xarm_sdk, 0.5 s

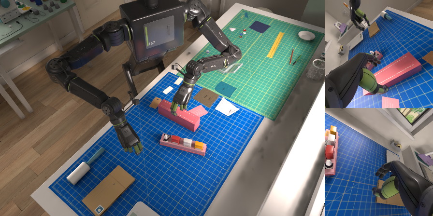R 517 -333 137, -1 1 -100, 98 18 -1, 36, tips 15 21 124, 24 72 125, 6 72 125, -10 41 66, -21 39 59. L 385 -41 104, 0 -1 -100, -49 87 0, 72, tips 15 -3 125, 24 -90 125, 6 -90 125, -10 -40 66, -22 -40 59. Base. Camera 1107 -429 1102, -59 24 -77, 43 90 -5
right.set_servo_cartesian([516.8, -333.5, 136.8, -179.6, -0.4, 100.2])
right.set_gripper_position(317)
right.move_thumb(14.6, 21.5, 124.3)
right.move_index(24.1, 72.4, 125.4)
right.move_middle(6.4, 72.2, 125.4)
right.move_ring(-9.8, 40.6, 66.3)
right.move_little(-21.1, 39.5, 59.3)
left.set_servo_cartesian([384.6, -41.1, 104.3, -179.7, -0.4, -151.0])
left.set_gripper_position(639)
left.move_thumb(15.0, -3.0, 124.5)
left.move_index(23.7, -90.4, 125.4)
left.move_middle(6.3, -90.0, 125.3)
left.move_ring(-9.8, -40.1, 65.7)
left.move_little(-21.8, -39.5, 59.2)
base.move(0.0, 0.0, 0.0)

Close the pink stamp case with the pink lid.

right.set_servo_cartesian([516.8, -333.4, 136.8, -179.6, -0.4, 100.2])
right.set_gripper_position(320)
right.move_thumb(14.7, 20.7, 124.3)
right.move_index(23.9, 72.8, 125.4)
right.move_middle(6.3, 73.0, 125.4)
right.move_ring(-9.8, 40.6, 65.9)
right.move_little(-20.9, 39.5, 59.3)
left.set_servo_cartesian([385.2, -42.0, 61.1, -180.1, -0.2, -151.0])
left.set_gripper_position(537)
left.move_thumb(15.1, -8.7, 124.5)
left.move_index(23.7, -83.0, 125.4)
left.move_middle(6.3, -82.7, 125.3)
left.move_ring(-9.8, -40.6, 65.2)
left.move_little(-21.5, -39.6, 59.0)
base.move(-0.1, -0.1, 0.0)
